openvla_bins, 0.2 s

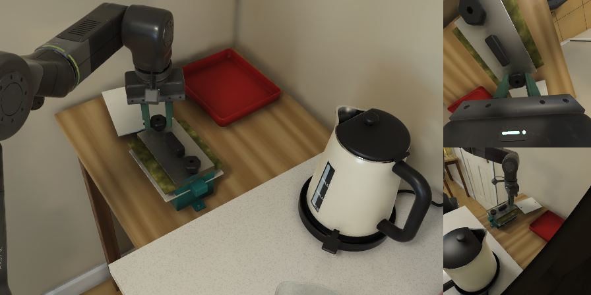R -131 -54 1032, -3 68 73, -99 9 -13, 33. Camera 838, 3 -68 -73

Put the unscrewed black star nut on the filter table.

128 128 128 130 73 69 59
